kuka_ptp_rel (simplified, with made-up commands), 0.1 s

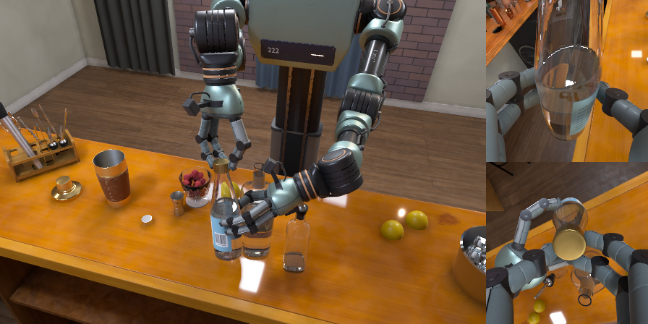R joints 79 -17 44 0 -105 130, 722 -40 374, 28 14 -95, -37 -90 -24, 18, tips 0 -17 144, 12 24 147, -12 11 143. L joints 56 -6 45 55 -71 4, 754 -21 260, 35 -84 -42, -93 -25 -28, 51, tips 0 35 145, 12 -34 147, -12 -32 146. Torso joints 933. Camera 1269 147 815, -76 -21 -61, -27 96 1

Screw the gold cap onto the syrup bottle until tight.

R: GRIP(16.2)
R: SET_thumb({thumb_x 0.0, thumb_y -6.1, thumb_z 2.0})
R: SET_index({index_x 0.0, index_y 7.1, index_z 2.0})
R: SET_middle({middle_x 0.0, middle_y 2.1, middle_z 1.0})
L: GRIP(35.9)
